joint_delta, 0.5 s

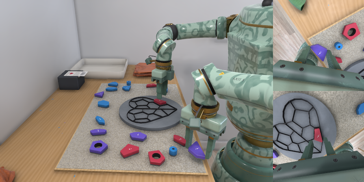R joints 94 22 -91 108 -132 107 83, 437 -43 75, 0 0 -100, -52 -85 0, 34. L joints 108 72 -113 137 107 -92 142, 352 288 59, 0 0 -100, 75 -66 0, 52. Torso joints 256. Base. Camera 504 759 454, 5 -91 -41, -100 -5 -1

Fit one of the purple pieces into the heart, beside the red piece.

R495598539582486550663508 L536287545464591488359490 B500500500
